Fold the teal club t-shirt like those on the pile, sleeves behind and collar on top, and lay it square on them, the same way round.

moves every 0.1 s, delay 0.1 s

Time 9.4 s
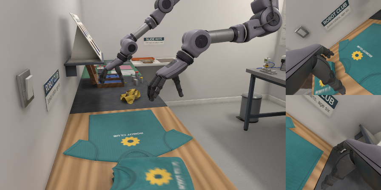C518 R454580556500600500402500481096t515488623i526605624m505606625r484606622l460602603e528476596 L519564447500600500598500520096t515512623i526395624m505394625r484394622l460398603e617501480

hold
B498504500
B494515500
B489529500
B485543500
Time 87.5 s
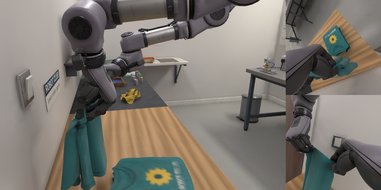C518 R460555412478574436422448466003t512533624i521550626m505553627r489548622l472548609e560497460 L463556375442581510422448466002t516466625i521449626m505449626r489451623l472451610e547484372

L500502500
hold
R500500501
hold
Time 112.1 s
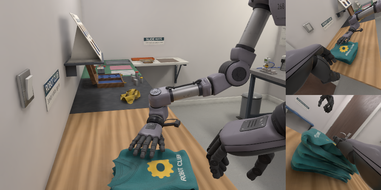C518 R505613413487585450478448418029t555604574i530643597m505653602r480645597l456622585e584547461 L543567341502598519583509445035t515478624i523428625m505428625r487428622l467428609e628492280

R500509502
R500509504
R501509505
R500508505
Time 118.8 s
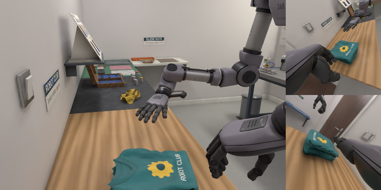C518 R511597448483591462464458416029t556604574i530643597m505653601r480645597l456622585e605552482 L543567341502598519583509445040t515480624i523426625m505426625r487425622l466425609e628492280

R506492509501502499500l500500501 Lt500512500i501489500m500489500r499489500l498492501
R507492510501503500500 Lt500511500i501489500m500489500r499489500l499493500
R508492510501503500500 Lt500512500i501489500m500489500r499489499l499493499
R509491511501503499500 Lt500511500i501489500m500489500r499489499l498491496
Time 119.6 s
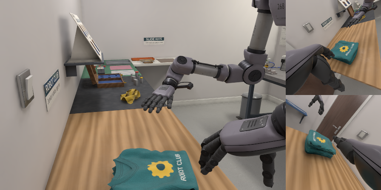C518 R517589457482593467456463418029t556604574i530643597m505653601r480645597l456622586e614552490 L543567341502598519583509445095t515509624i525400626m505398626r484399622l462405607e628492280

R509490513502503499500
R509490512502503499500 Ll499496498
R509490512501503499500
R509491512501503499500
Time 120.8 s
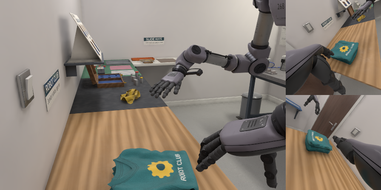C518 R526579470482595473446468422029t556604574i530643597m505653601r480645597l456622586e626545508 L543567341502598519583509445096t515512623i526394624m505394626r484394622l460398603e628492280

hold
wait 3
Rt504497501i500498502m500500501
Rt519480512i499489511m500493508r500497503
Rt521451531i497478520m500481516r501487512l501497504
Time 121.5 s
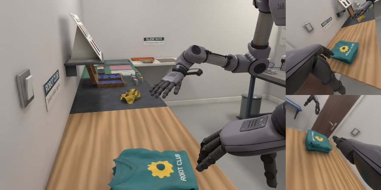C518 R526579470482595473446468422031t562600577i530640600m505652603r480644598l456622586e626545507 L543567341502598519583509445096t515512623i526394624m505394626r484394622l460398603e628492280

Rt499424544i496470522m500464520r502481516l502492509
Rt455409540i497478515m500466516r503474517l503485514
Rt441428521i498482509m500476508r502479511l504484513
Rt459461505m500486502r502484507
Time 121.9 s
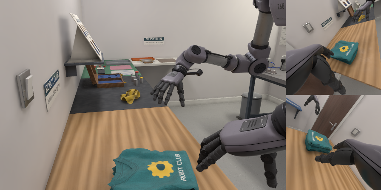C518 R526579470482595473446468422082t550517624i527611622m505616624r482621616l458611597e626545507 L543567341502598519583509445096t515512623i526394624m505394626r484394622l460398603e628492280

Rt484481497r501489504l501494504
Rt491493498
hold
Rm500500501
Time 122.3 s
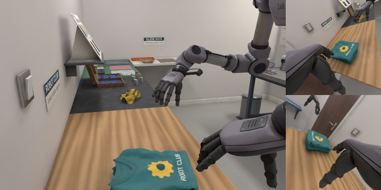C518 R526579470482595473446468422096t518488623i526605624m505606625r484607621l460603603e626545507 L543567341502598519583509445096t515512623i526394624m505394626r484394622l460398603e628492280

hold
hold
hold
hold
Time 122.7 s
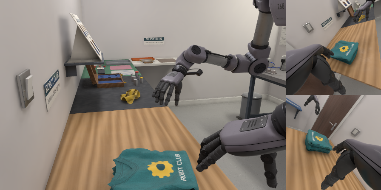C518 R526579470482595473446468422096t515488623i526605624m505606626r484607621l460602603e626545507 L543567341502598519583509445096t515512623i526394624m505394626r484394622l460398603e628492280

hold
hold
hold
hold
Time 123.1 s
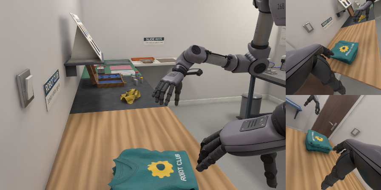C518 R526579470482595473446468422096t515488623i526605624m505606626r484607621l460602603e626545507 L543567341502598519583509445096t515512623i526394624m505394626r484394622l460398603e628492280

done
